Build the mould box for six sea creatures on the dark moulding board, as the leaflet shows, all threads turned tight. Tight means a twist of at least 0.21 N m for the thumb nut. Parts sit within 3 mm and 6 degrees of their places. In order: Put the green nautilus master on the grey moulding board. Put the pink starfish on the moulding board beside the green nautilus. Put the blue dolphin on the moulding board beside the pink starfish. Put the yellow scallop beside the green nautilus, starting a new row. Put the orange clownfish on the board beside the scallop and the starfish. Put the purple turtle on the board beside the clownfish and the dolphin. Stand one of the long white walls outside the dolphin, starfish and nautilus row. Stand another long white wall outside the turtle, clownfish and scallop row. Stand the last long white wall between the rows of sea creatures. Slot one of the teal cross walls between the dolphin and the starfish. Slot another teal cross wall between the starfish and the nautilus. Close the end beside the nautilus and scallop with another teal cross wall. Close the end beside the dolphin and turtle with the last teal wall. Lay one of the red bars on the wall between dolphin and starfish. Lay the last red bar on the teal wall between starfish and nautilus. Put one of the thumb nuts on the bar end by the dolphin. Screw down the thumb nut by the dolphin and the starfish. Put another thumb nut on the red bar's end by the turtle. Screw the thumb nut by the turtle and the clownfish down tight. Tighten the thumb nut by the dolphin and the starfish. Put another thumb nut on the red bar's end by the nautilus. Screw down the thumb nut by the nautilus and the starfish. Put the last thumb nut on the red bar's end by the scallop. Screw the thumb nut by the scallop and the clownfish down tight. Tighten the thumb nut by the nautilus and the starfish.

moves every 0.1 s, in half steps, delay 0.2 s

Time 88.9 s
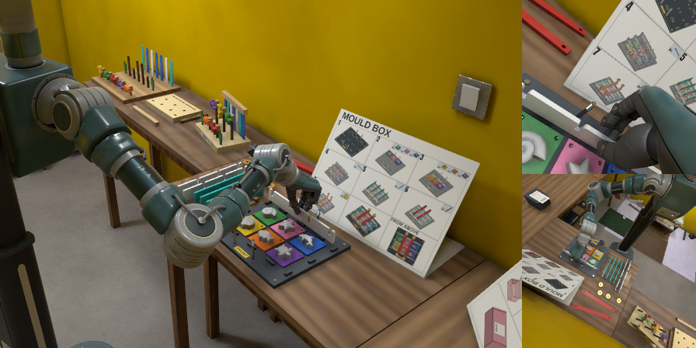C530 R528694535504600502579495561001t515539625i524555625m506555625r490542556l478542551e467652446

hold
hold
R496502499498502499500
R496504499
R496508499
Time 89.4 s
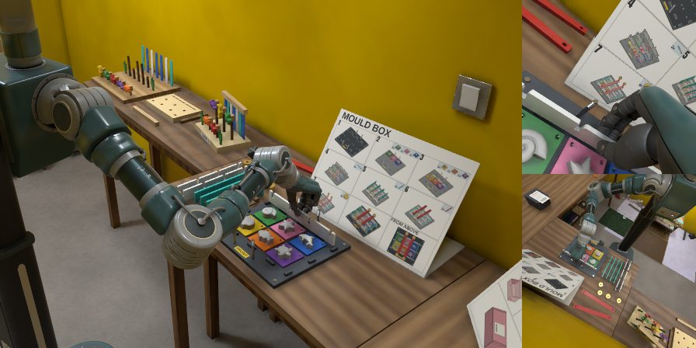C530 R528695535504600502579495561001t515539625i524555625m506555625r490542556l478542551e466653446

R497506501501500498500
R497508501
R497506501
R498508499
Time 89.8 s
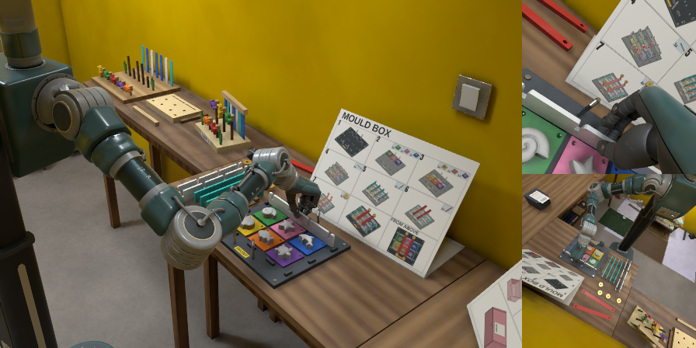C530 R528697535505600502580495560001t515539625i524555625m506555625r490542556l478542551e466654447

R498506499
hold
R496500499
hold
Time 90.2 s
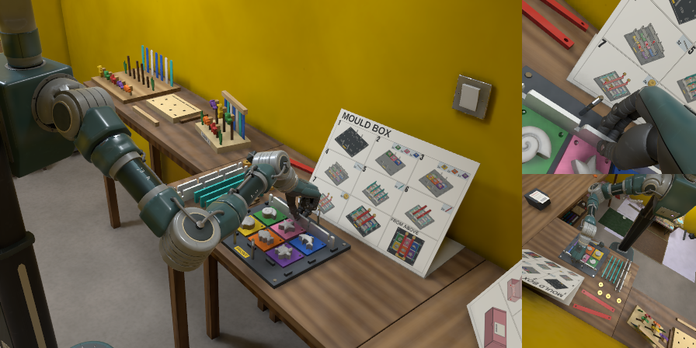C530 R528699535505600502579495560001t515539625i524555625m506555625r490542556l478542551e465655447

hold
Rt501508498i499496499m500496498
Rt501500500i500499500m500499500
Rt500499500i500501500m500501500
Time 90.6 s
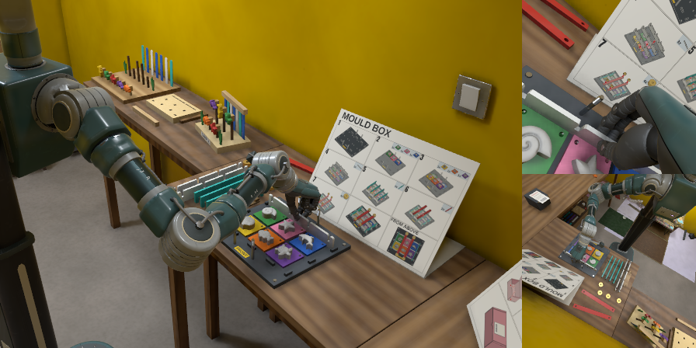C530 R528699535505600502580494560001t514539624i524555625m506555625r490542556l478542551e465655447

Rt500499500i500502500m500502500
Rt500499500i500503500m500503500
Rt500498500i500503500m500503500
Rt500494500i500505500m500505500r500500503l500500502
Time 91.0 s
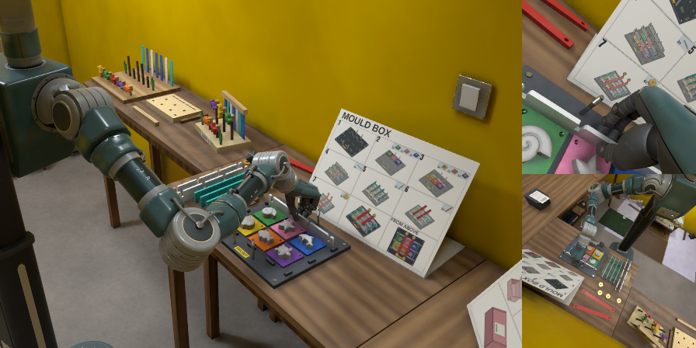C530 R528699535505600502579495560004t515537625i524556625m506557626r490542556l478542551e465655447

Rt500495500i500503500m500503500r500499504l500499503
Ri500502500m500502500r500497505l501498506
Rt501498500r500499506
Rl500500503
